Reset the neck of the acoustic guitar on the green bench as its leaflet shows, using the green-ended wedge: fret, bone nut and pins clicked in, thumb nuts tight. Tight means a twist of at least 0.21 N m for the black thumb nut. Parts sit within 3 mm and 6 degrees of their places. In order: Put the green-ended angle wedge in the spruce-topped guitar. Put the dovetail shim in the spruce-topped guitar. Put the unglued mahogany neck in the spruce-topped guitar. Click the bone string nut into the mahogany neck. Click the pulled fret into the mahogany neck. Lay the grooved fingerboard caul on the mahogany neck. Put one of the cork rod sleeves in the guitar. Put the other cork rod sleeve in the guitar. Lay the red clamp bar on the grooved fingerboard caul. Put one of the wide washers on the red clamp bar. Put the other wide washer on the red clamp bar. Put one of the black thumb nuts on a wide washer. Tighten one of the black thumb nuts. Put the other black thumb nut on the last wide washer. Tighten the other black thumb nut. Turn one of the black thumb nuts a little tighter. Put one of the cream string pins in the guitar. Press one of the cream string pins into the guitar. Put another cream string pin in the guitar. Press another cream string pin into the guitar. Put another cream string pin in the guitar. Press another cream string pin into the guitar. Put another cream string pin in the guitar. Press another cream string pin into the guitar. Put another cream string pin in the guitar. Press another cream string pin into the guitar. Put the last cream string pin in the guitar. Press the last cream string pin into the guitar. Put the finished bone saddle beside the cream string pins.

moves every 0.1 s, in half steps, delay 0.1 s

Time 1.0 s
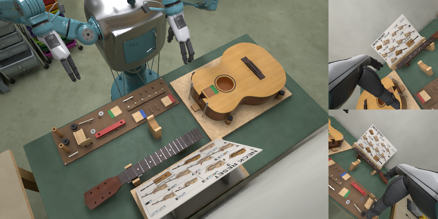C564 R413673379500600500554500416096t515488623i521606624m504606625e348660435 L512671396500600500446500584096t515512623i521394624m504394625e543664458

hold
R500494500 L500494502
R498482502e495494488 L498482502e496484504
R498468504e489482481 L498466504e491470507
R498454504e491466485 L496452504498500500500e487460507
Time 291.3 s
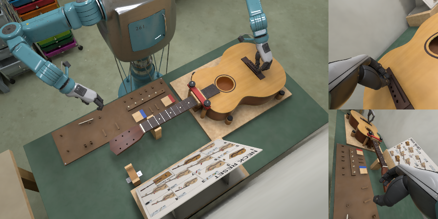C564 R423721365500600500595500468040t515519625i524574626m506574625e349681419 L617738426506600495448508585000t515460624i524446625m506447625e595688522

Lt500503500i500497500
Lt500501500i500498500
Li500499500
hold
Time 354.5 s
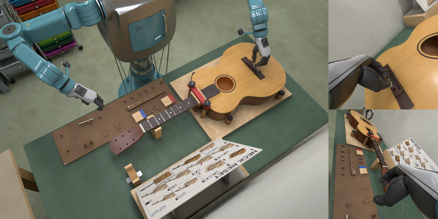C564 R424721365500600500595500468040t515519625i524574626m506574625e349681419 L613734432499600500448500585009t515465625i524441625m506441625e595686526

L500514500
L500516500
L500520500
L500522500
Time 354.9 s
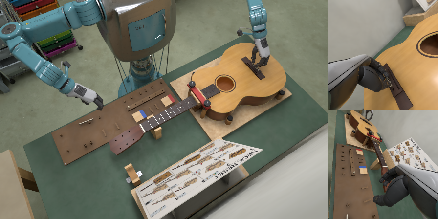C564 R423721365500600499595500468040t515519625i524574626m506574625e349681419 L613736432500600499448500585009t515466624i524441625m506441625e594686526

L502518500
Lt501499500
hold
hold
L500496502
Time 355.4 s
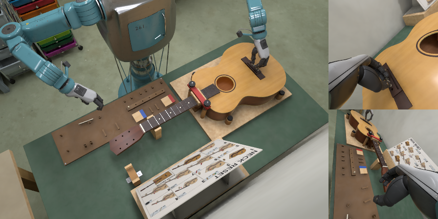C564 R423721365500600499595500468040t515519625i524574626m506574625e349681419 L613737432499600499448500585010t515466625i524441625m506441625e595686525

L494478500500502500500
L467468490500508500500
L431472479500514500500t500501500i500499500m500499500
L406480471500518500500
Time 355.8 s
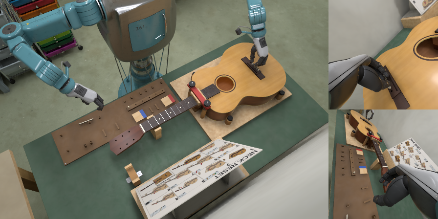C564 R423721365500600500595500468040t515519625i524574626m506574625e349681419 L605732430499600500452500588009t515465624i524441625m506441625e595685524

L396486468500518500500t500502500m500498500
L392488466500520500500i500499500
L392488466500522500500i500499500e503506452
L392488466500522500500t500501500e502504444
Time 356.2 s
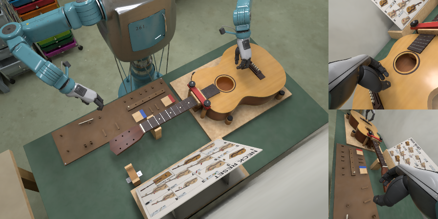C564 R423721365500600500595500468040t515519625i524574626m506574625e349681419 L583729423500600500466500594012t515467624i524440625m506439625e595687516

L392488468500520502500t500501500i500498500m500499500
L390488468500520502500i500499500
L392488466500520500500t500502500i500498500m500499500
L392488466500520500500i500499500
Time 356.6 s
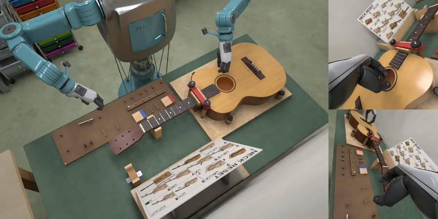C564 R424721365500600500595500468040t515519625i524574626m506574625e349681419 L560727416500600500480500598015t515468624i524438625m506438625e594690502

L392488466500522500500i500499500m500498500
L392488468500522500500i500499500e474502414
L390490468500520500500e468498411
L392496468500520500500e460502413
